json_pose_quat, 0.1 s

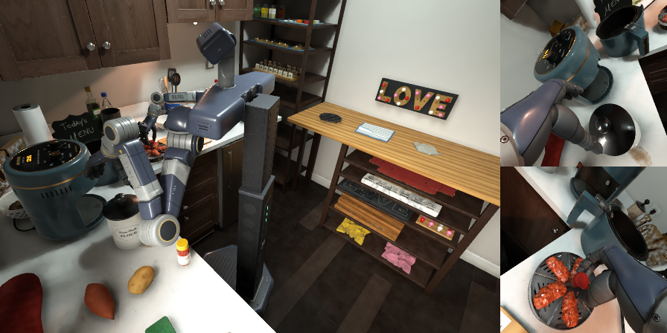R 557 -126 102, 0 -1 -100, 13 99 -1, 24, tips 13 26 124, 25 65 126, 6 66 125, -10 41 59, -21 40 54. L 270 372 282, 0 0 -100, -100 0 0, 96, tips 15 12 123, 21 -106 124, 4 -106 125, -13 -107 122, -28 -104 102. Base. Camera -385 853 818, 28 -78 -56, -93 -37 5
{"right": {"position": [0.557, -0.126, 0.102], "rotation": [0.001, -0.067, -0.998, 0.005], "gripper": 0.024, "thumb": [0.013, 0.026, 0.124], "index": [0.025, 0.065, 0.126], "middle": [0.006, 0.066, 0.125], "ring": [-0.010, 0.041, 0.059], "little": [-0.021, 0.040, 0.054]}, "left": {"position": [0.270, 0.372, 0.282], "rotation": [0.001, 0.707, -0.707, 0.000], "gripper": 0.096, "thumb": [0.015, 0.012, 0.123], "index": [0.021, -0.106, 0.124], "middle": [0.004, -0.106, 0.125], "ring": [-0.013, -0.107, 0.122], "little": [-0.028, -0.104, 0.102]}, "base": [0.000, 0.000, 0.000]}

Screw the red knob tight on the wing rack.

{"right": {"position": [0.557, -0.126, 0.100], "rotation": [0.001, -0.253, -0.967, 0.001], "gripper": 0.009, "thumb": [0.017, 0.044, 0.119], "index": [0.023, 0.056, 0.123], "middle": [0.006, 0.059, 0.122], "ring": [-0.010, 0.041, 0.058], "little": [-0.021, 0.041, 0.052]}, "left": {"rotation": [0.002, 0.707, -0.707, 0.000]}}
